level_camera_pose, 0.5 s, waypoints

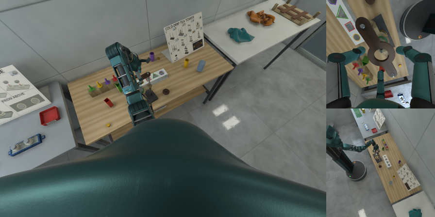R -167 588 491, 0 100 0, -39 0 -92, 84, tips 0 -50 152, 43 25 153, -44 25 153. Base. Camera 883, 0 90 43, 100 0 0
R458647373500600500461500408084t500500500i500500500m500500500 B500500500

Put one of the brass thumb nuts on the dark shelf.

R440639361500600500479500402055t500514500i486492499m514492499
